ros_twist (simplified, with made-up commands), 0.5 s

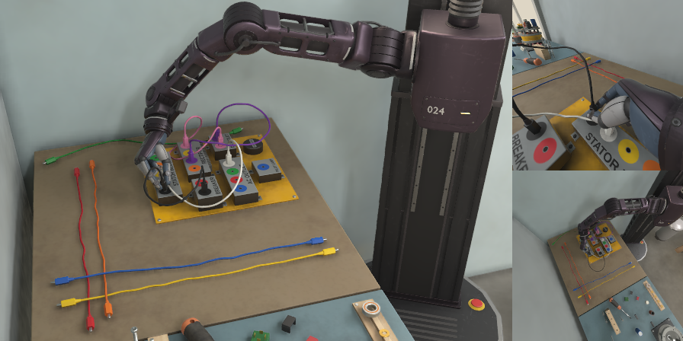R 344 -590 44, 37 54 -76, 82 -57 -1, 0, tips 18 35 103, 13 52 107, 6 38 52, -8 36 47, -18 35 42. Base. Camera 1417 -104 829, -81 -21 -55, -24 97 -1

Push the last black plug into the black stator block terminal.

twist: {linear: {x: 0.000, y: 0.001, z: 0.005}, angular: {x: 0.00, y: 0.00, z: 0.00}}
gripper: {position: 0.000}
thumb: {thumb_x: -0.003, thumb_y: -0.012, thumb_z: 0.007}
index: {index_x: -0.003, index_y: 0.012, index_z: 0.008}
middle: {middle_x: 0.000, middle_y: 0.000, middle_z: 0.000}
ring: {ring_x: 0.000, ring_y: 0.000, ring_z: 0.000}
little: {little_x: 0.000, little_y: 0.000, little_z: 0.000}
cmd_vel: {linear: {x: 0.000, y: 0.000}, angular: {z: 0.000}}
